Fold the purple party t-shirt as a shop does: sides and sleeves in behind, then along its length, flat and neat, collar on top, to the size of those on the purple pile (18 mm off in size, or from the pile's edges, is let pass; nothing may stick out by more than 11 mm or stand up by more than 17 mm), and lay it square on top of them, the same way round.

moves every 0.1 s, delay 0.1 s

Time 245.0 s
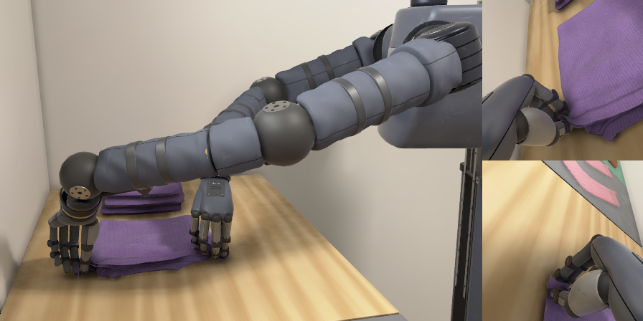C513 R486601498493600499504499400000t515534623i522546624m507547626r487547622l472549610e512539596 L425601483492600499541502409000t516456624i522442626m503453626r488453622l472451609e512536452

Rt504530487
Ri498485493
Li497519492
R500503500
Rt504531486
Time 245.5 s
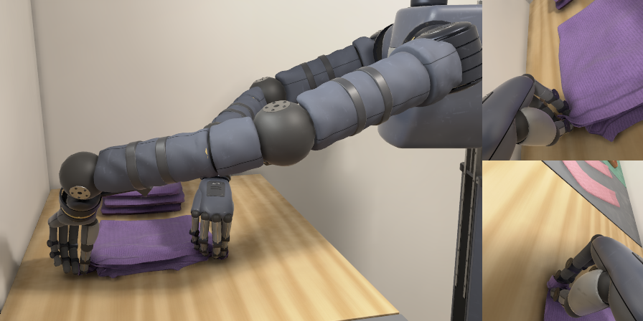C513 R486601498493600498504499400000t515534623i520546624m507547626r487547622l472549610e512540596 L425601483492600499541502409000t516456624i522442626m503454625r488453622l472451609e512536452

hold
R500504500
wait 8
R499502500 L499502499
R499499500 L499500499
R499495501 L499496499
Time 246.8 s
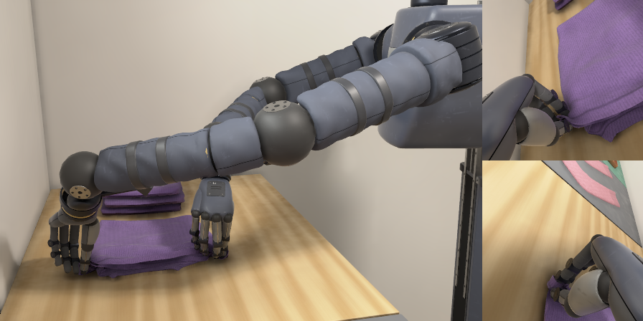C513 R486601498493600499504499400000t515534623i520546624m507547626r487547622l472549610e512540596 L426600483492600499541502409000t515456624i520442626m503454625r488453622l472451609e512536452

R499491502 L500492500
R499488502 L500488502
R499486502 L501486502
R499486502 L501486502
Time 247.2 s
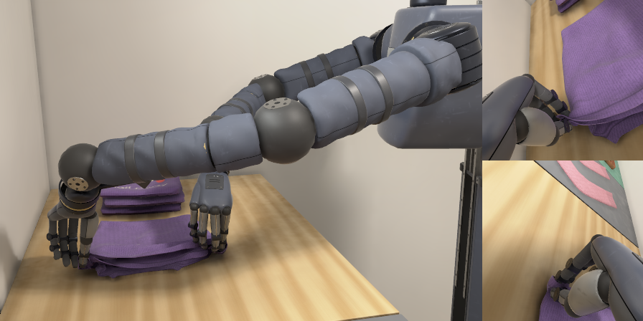C513 R486597498493600498504499400000t515534623i520546624m507547626r487547622l472549610e512538597 L425597483492600498541502409000t515456624i520441626m503454625r488453622l472451609e513535451

R499487502 L500487502500501501500
R499488501 L500488502
R499489501 L500489501500500500500
R499492501 L500492501
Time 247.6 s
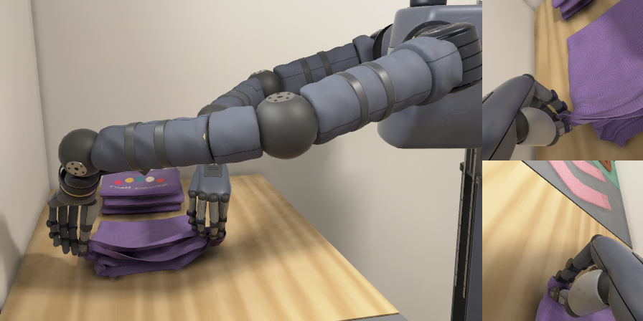C513 R485591499493600498504499400000t515534623i520546624m507547626r487547622l472549610e511535598 L426591484491600498541502409000t515456624i520441626m503454625r488453622l472451609e513532449

R500495501 L500495501
R500498501
hold
R500500500
hold
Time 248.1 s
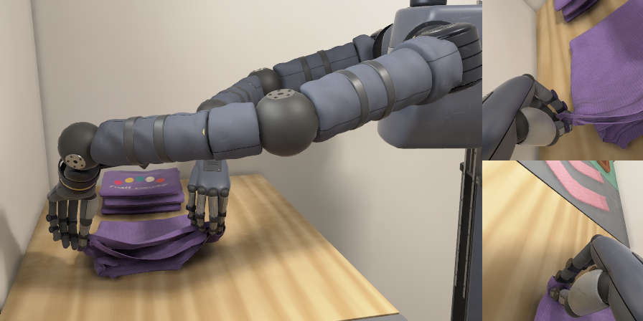C513 R485589499493600498504499400000t515534623i520546624m507547626r487547622l472549610e511534599 L426589484492600498541502409000t515456624i520441626m503454625r488453622l472451609e513531448

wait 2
L500500500
Rm499504500r501506500l499505500
Rm499507500
Ri499484492m499507500r501506500l499505500
Rm498507500r500506500l500506500
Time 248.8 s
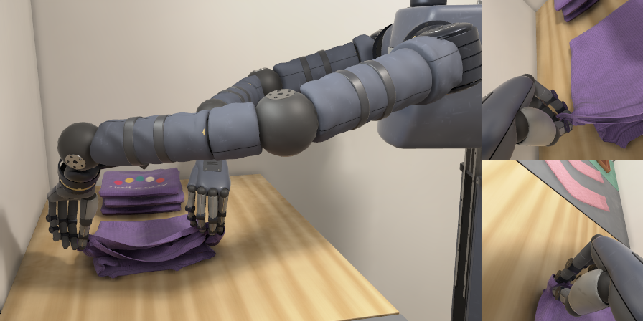C513 R485589499493600498504499400000t512539622i520547624m506553626r488552621l471553610e511534598 L426589484492600498541502409000t515456624i520441626m503454625r488453622l472451609e513531448

Rm498507500r500506500l500507500
Rt507524488m499507499r500506499l500508500
Rm500507499r500506499l500509501
Rm500507499r500507500l500510500
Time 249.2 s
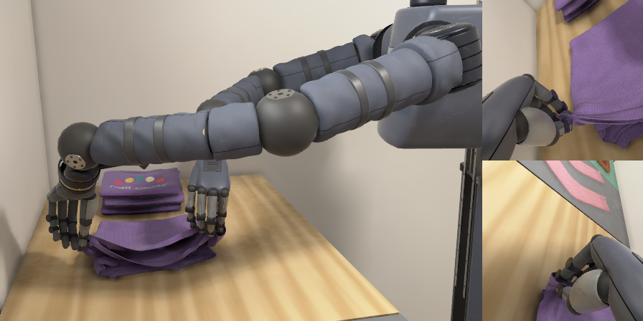C513 R485589499493600498504499400000t511542621i521547625m504562625r488559621l471562610e511534598 L426589484492600498541502409000t515456624i520441626m503454625r488453622l472451609e513531448

Rm500508500r499509501l501509500
Rm500508501r499509501l502509499
Rr499509501
Rm500503500
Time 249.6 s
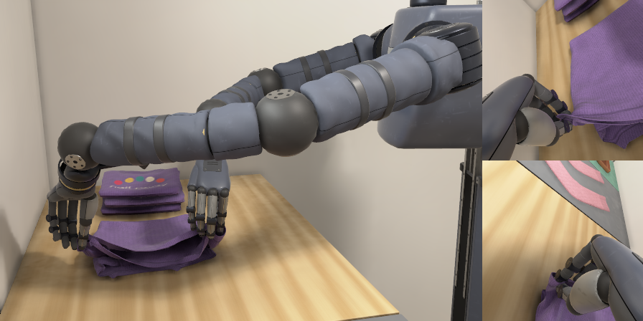C513 R485589499493600498504499400001t511543621i521547625m504571625r488569621l472573610e511534598 L426589484492600498541502409000t515456624i520441626m503454625r488453622l472451609e513531448

hold
hold
hold
hold
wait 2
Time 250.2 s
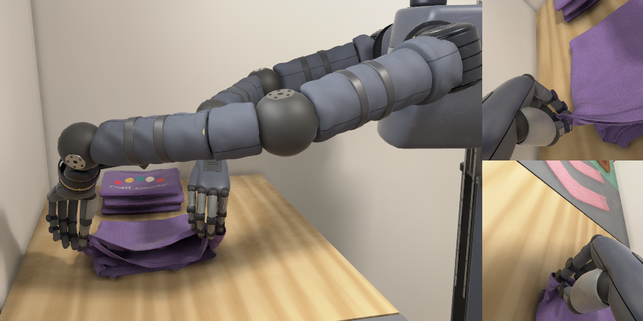C513 R485589499493600498504499400000t509546620i521547624m504574625r487575622l473576609e511534598 L426589484492600498541502409000t515456624i520441626m503454625r488453622l472451609e513531448

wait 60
Rt506493504i500502501m500496500r500495500l500496500
Rt506488505m500495500r500494500l500495500
Rt506488505m500495500r500494500l500495500
Rm500495500r500494500l500495500
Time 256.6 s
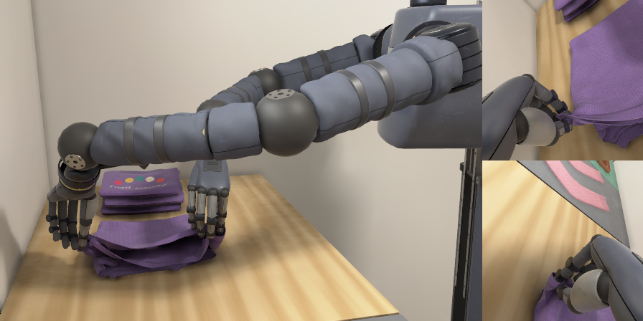C513 R485589499493600498504499400005t511539623i521549625m504570625r487570622l473572609e511534598 L426589484492600498541502409000t515456624i520441626m503454625r488453622l472451609e513531448

Rm500495500r500494500l500495500
Rm500495500r500494500l500495500
Rm500495500r500494500l500495500
Rm500495500r500494500l500495500
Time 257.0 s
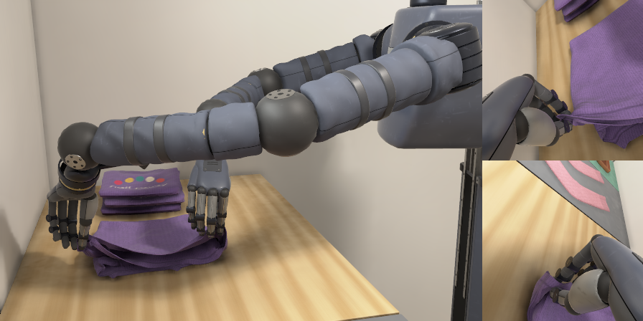C513 R485589499493600498504499400007t515534625i521549625m504564625r487562622l473565609e511534598 L426589484492600498541502409000t515456624i520441626m503454625r488453622l472451609e513531448

Rm500495500r500494499l500495500
Rm500495500r500494499l500495500
Rm500495500r500494500l500495500
Rm500495500r500495500l500495500
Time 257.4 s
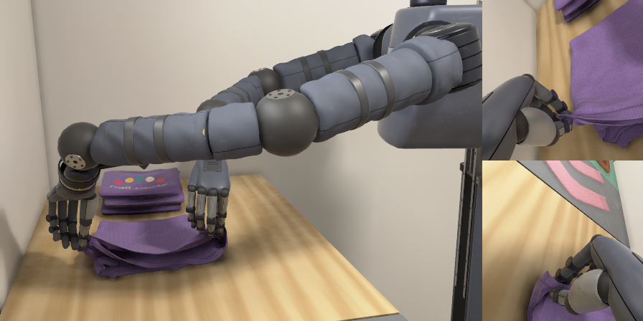C513 R485589499493600498504499400004t515534625i521549625m504557625r487554621l473559609e511534598 L426589484492600498541502409000t515456624i520441626m503454625r488453622l472451609e513531448

Rm500495500r500495500l500495500
Rm500495500r500495500l500495500
Rm500495500l500495500
Rt500502500l500496500
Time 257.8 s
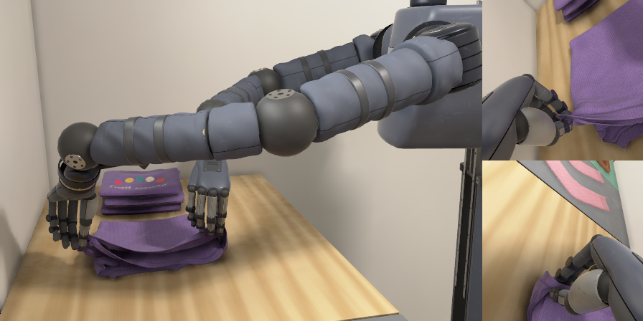C513 R485589499493600498504499400001t515534625i521549625m504551626r487548622l472552609e510534598 L426589484492600498541502409000t515456624i520441626m503454625r488453622l472451609e513531448

Rt501515495i500493497m500497498
Rt503527490i499486494m500495496
Rt504533484i498482491m500493495
hold
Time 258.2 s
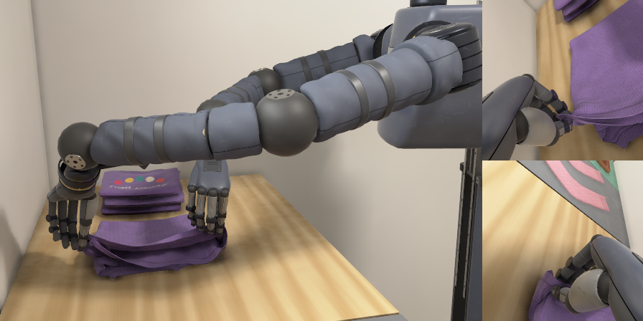C513 R485589499493600498504499400000t513539624i519549625m504548624r487547622l472549609e510534598 L426589484492600498541502409000t515456624i520441626m503454625r488453622l472451609e513531448

Rt506530485i500481491
hold
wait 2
R500496501m502493497 L500496501
R499492503 L500492503
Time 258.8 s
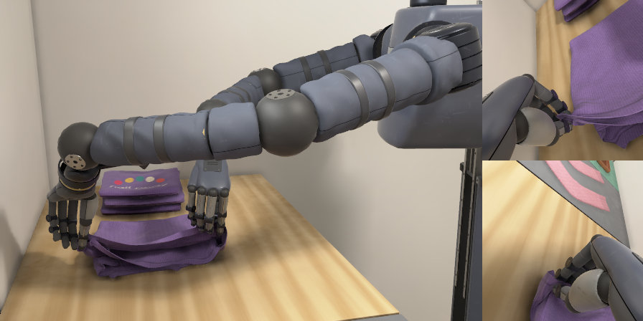C513 R485589499493600498504499400000t514540623i521548625m503548624r487547622l472549609e511534598 L426589484492600498541502409000t515456624i520441626m503454625r488453622l472451609e513531448

R499488505500501500500 L499488505500499501500
R499485507t505529486 L499484507
R498481509500502499500e497486509 L499481509500499501500
R498479510 L498479511499499501500
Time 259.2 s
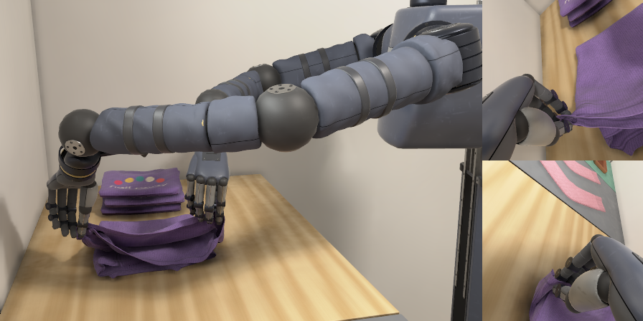C513 R484584502493600499503499400000t514540623i521548625m504548624r487547622l472549609e510532601 L425583486491600498542502409000t515456624i520441626m503454625r488453622l472451609e513529447

R497479511500502500500 L498479512499499501500
R497480512 L498480514500499501500e499488500
R497481513500502500500 L498481514500499502500
R497481513500502500500 L497482514500499502500
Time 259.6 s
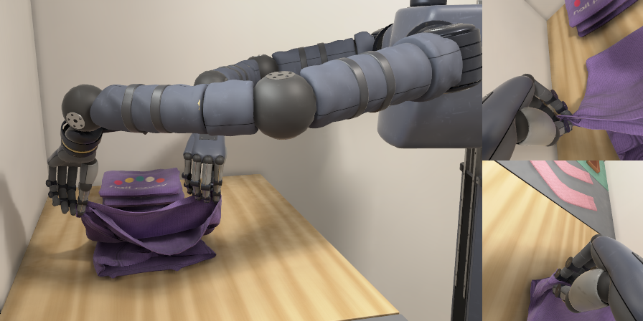C513 R483575507494600499500499400000t514540623i521548625m504548625r487547622l472549609e509526606 L424575492489599497543502410000t515456624i520441626m503454625r488453622l472451609e512525447

R496482515500502500500 L497483515500498501500
R497483516500502500500 L497482516500498501500
R497483517500502500500 L497482517
R496483518500502500500 L497483518500499501500
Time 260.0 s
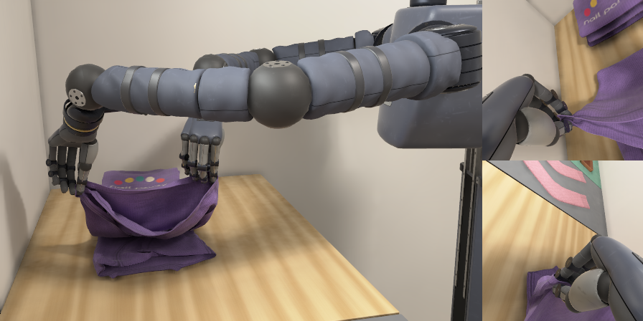C513 R481567513493600499497498400000t514540623i521548625m504548625r487547622l472549609e509522612 L422567498487599497545503411000t515456624i520441626m503454625r488453622l472451609e511521449

R496485519500502499500 L496484519500498501500
R495486519500502499500 L496486519500498501500
R495486520500502500500e503489516 L496487520500498501500
R496488520500502500500e504491517 L496488520500498501500
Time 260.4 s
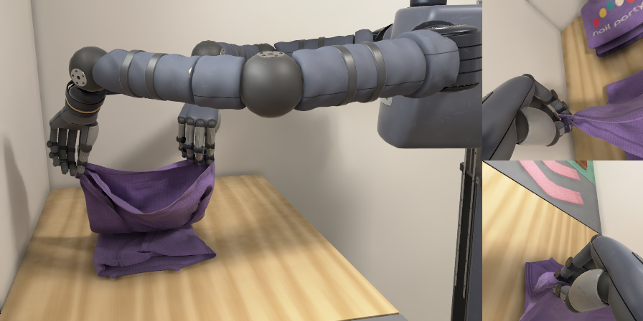C513 R479561521494600499494498400000t514540623i521548625m504548625r487547622l472549609e510519619 L421561507486599497547504412000t515456624i520441626m503454625r488453622l472451609e508518453

R496490520500502500500 L496490520500499502500
R495491521500503500500 L495491520500499502500
R495492522 L495492522500498501500e496493514
R495493522500502500500 L495493522500498501500e494492516
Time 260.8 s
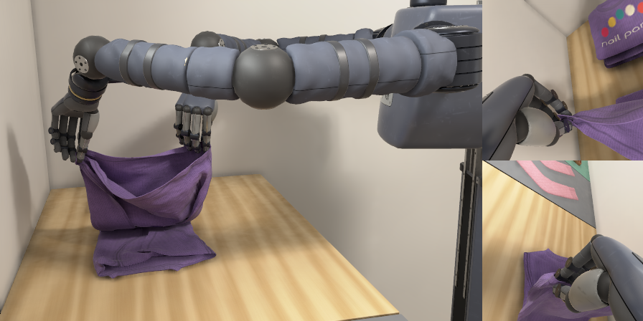C513 R477556530493600499490498401000t514540623i521548625m504548625r487547622l472549609e512517626 L418556515484599496549505413000t515456624i520441626m503454625r488453622l472451609e506516458

R495494522500503500500 L496493523500498502500e495495515
R495495522500503500500 L496494522500498502500e495495515
R496496520500502500500 L496496520
R496497517 L496497517500499501500
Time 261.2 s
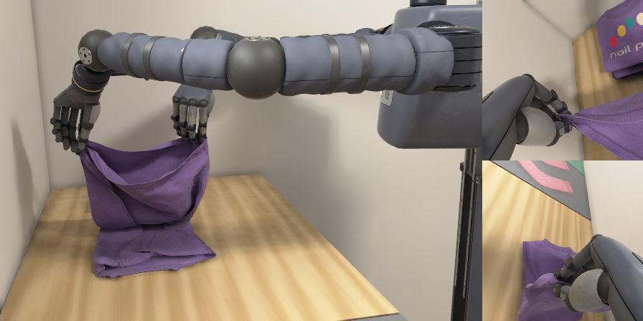C513 R475554540493600499487498401000t514540623i521548625m504548625r487547622l472549609e515516633 L416554525482598496551506414000t515456624i520441626m503454625r488453622l472451609e504513465

R497498513500501499500 L497498513500499501500
R498499509 L498499509
R499500504500501500500 L499500504500499500500
hold
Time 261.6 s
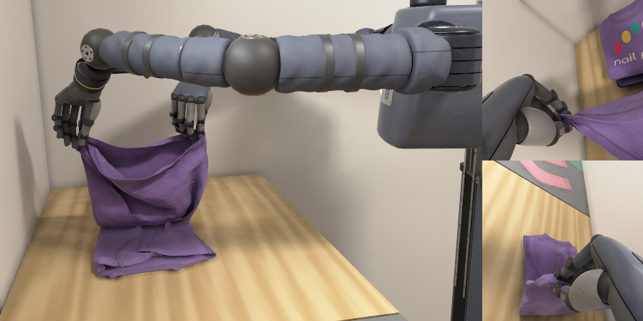C513 R474553545494600499485498401000t514540623i521548625m504548625r487547622l472549609e517516637 L415553530481598495552506415000t515456624i520441626m503454625r488453622l472451609e502512470

hold
hold
hold
hold
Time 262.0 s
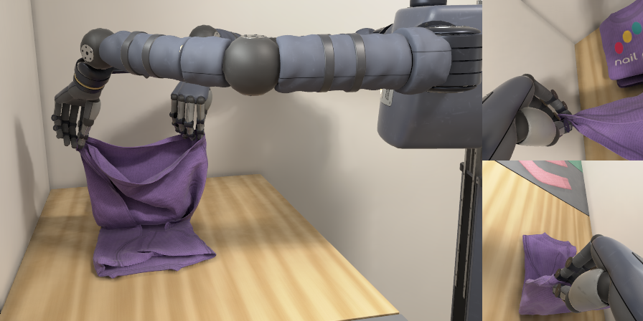C513 R474553545494600499485498401000t514540623i521548625m504548625r487547622l472549609e517516637 L415553530481598495553506415000t515456624i520441626m503454625r488453622l472451609e502512471

hold
hold
hold
hold
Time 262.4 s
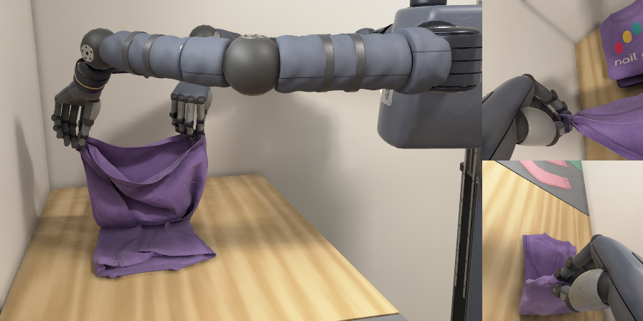C513 R474553545494600499485498401000t514540623i521548625m504548625r487547622l472549609e517516637 L415553530481598495553506415000t515456624i520441626m503454625r488453622l472451609e502512471

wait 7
R501500499 L501499499
R500500498 L501499497 B500500497
R500500497 L500500496 B500500494
R500499497500499500500 L500500496500499500500 B500500491
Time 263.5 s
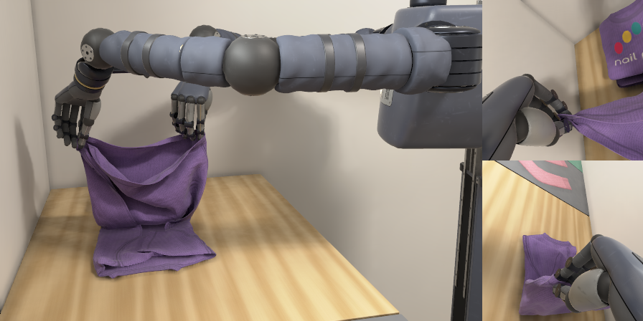C513 R474553545494600499485498401000t514540623i521548625m504548625r487547622l472549609e517516637 L415553530481598495552506415000t515456624i520441626m503454625r488453622l472451609e502512470

R500499497 L501500494 B500500489
R500500494500499500500 L501499491500498500500 B500500487
R500500491500498500500 L501500488 B500500485
R500500489500497500500 L501500484500498500500 B500500483
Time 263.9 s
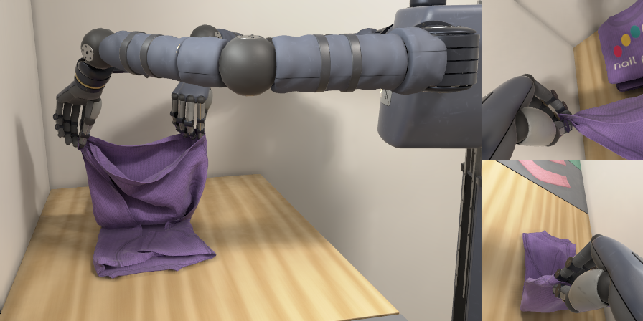C513 R474553547494600499483498401000t514540623i521548625m504548625r487547622l472549609e519516638 L415553533481598496551506414000t515456624i520441626m503454625r488453622l472451609e501512471

R500500488500497500500 L501500481500497500500 B500500481
R500500486500497501500 L501500480500496500500 B500500480
R500499484500497501500 L501500478500496500500 B500500479
R499499483500497500500e493498486 L501500475500496500500 B500500478
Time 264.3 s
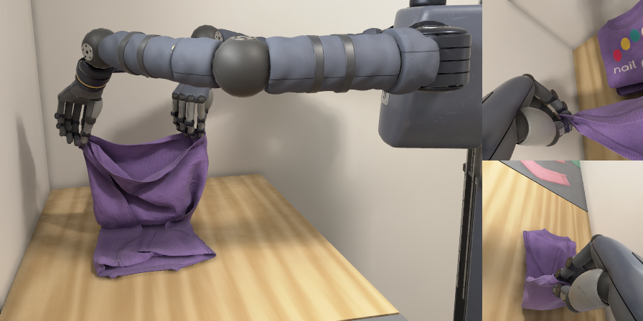C513 R474553549494600499482498402000t514540623i521548625m504548625r487547622l472549609e522516639 L415553536481598496550506414000t515456624i520441626m503454625r488453622l472451609e498513470

R499500482500496500500e493497486 L501499473500496500500 B500500477
R500500481500496500500 L501500473500496500500e506498478 B500500476
R500500481500496500500 L501500473500496500500e506497478 B500500476
R499499481500495500500 L501499472500496500500e507498477 B500500477
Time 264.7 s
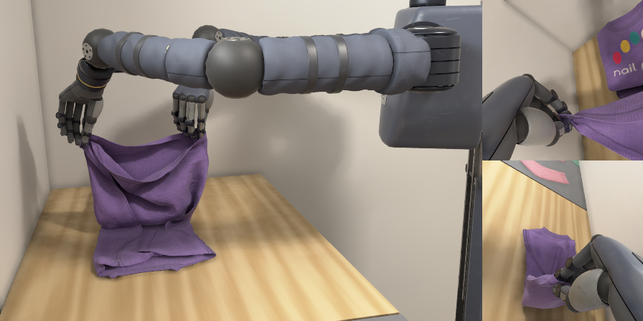C513 R474553550494600499481498402000t514540623i521548625m504548625r487547622l472549609e525516638 L415553537481598496549506413000t515456624i520441626m503454625r488453622l472451609e496513468

R499500480500495500500 L502500470500496500500e507500477 B500500478
R499500479500496500500 L501500470500495500500e508500477 B500500478
R499500480500496500500 L501500471500495500500e508499479 B500500479
R499500482500496500500 L501499474500496500500 B500500481
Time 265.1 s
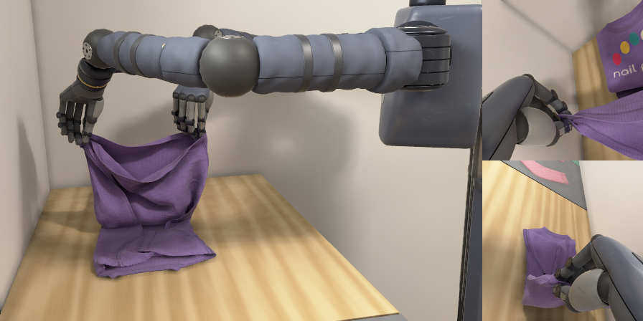C513 R474553550494600499481498402000t514540623i521548625m504548625r487547622l472549609e528515635 L415553538481598497549507413000t515456624i520441626m503454625r488453622l472451609e494512466

R500499483500496501500 L501499475500497500500 B500500483
R500499483500497501500 L501500476500496500500 B500500484
R499500484500497500500 L501500477500496500500 B500500486
R499500486499497500500 L501500480500497500500 B500500489
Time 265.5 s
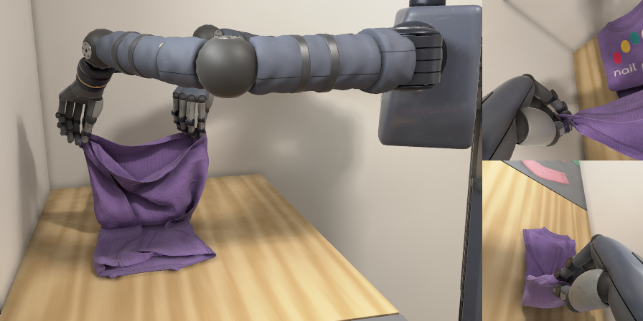C513 R474553550493600499481498402000t514540623i521548625m504548625r487547622l472549609e530516633 L415553537481598497550507413000t515456624i520441626m503454625r488453622l472451609e493512464

R500500488499497500500 L501500482500498500500 B500500492
R500500490500498500500 L501500485500498500500 B500500494
R500500492500498500500 L501499489500498500500 B500500496
R500500494 L500499491
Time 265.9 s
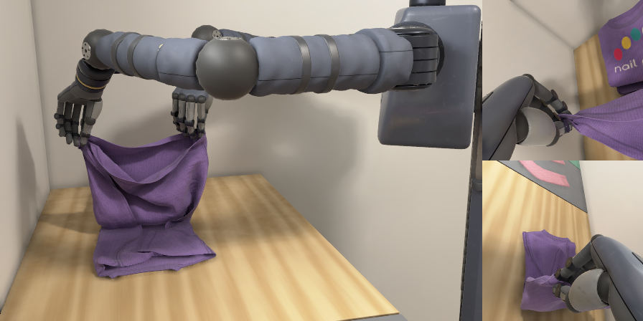C513 R474553548494600499483498402000t514540623i521548625m504548625r487547622l472549609e531516630 L415553534481598497551507414000t515456624i520441626m503454625r488453622l472451609e493513461

R500500496500499500500 L500500493500499499500
R500500497 L501500495
R500499497 L501500497499499500500
hold
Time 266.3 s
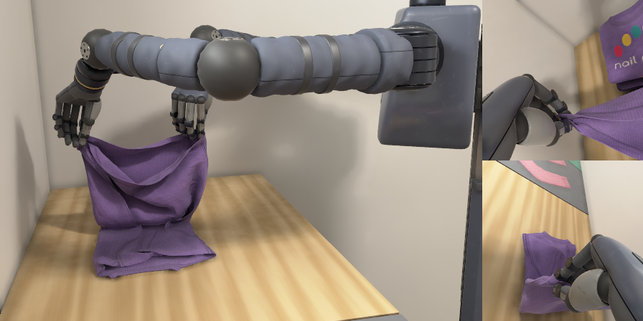C513 R474553546494600499484498401000t514540623i521548625m504548625r487547622l472549609e530516629 L415553532481598496552507415000t515456624i520441626m503454625r488453622l472451609e494513459

L500499500500500500500
hold
R500500501
hold
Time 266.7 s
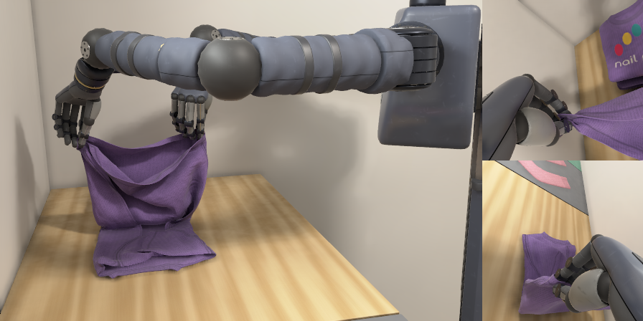C513 R473553545493600499484498401000t514540623i521548625m504548625r487547622l472549609e530516628 L415553531481598496552506415000t515456624i520441626m503454625r488453622l472451609e494513459

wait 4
R499500504 L499500504
R498500508 L498500508501499501500
R497500514500501500500 L497500514
R496500518 L497500519501499501500
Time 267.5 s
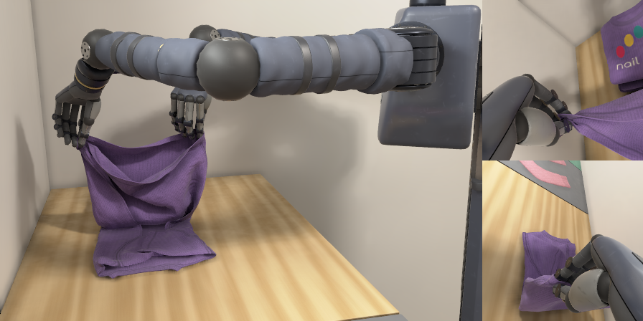C513 R473553548494600499484498401000t514540623i521548625m504548625r487547622l472549609e531516629 L414553533481598497553507415000t515456624i520441626m503454625r488453622l472451609e493513460

R495500522500501500500 L496500523502498501500
R495501525 L495501525502498501500
R495501526500502500500 L494501525502498502500
R494501525 L495501525502498502500
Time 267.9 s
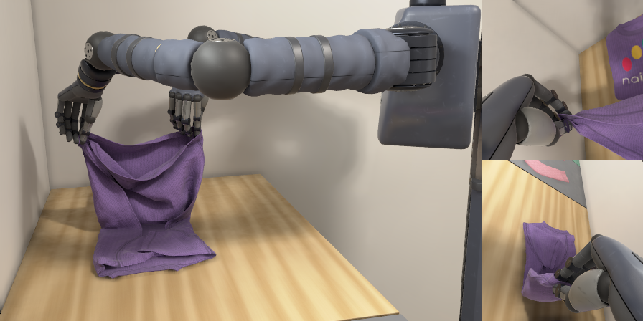C513 R471554558494600499482498402000t514540623i521548625m504548625r487547622l472549609e533517634 L412554543480598498554510417000t515455624i520441626m503454625r488453622l472451609e490513467

R494501525500501500500 L495502525503498502500
R495502524500501500500 L495502525503497501500
R495503525500502500500e506499512 L495502525502497501500
R495503525 L495502525502498502500e495499520
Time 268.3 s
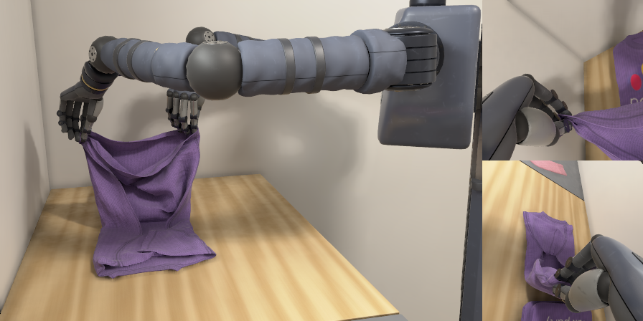C513 R468554567493600499480497402000t514540623i521548625m504548625r487547622l472549609e535519639 L410554553478597501557514419000t515455624i520441626m503454625r488453622l472451609e488514475

R495503525500502500500 L495503525502498502500e496498520
R495505524500502500500 L495504524503498502500
R495507524500502500500 L496507524503498502500
R495508524500502500500 L495509524502498502500
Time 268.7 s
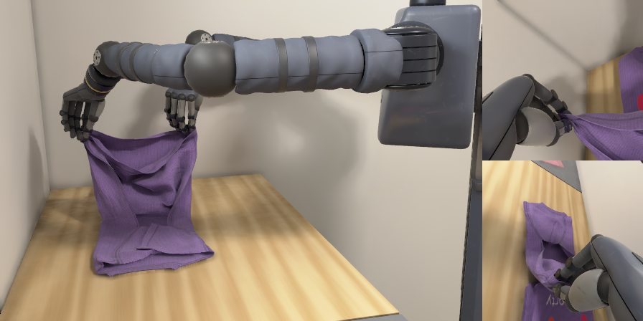C513 R466556579493600499477497403000t514540623i521548625m504548625r487547622l472549609e538519643 L407556565475597504559519421000t515455624i520441626m503454625r488453622l472451609e486514483

R495508524500502500500 L495509525502498501500
R495508523500502500500 L496509524502497501500
R496509521500502500500 L497508521503498502500
R497508517500502500500 L497508517502498502500
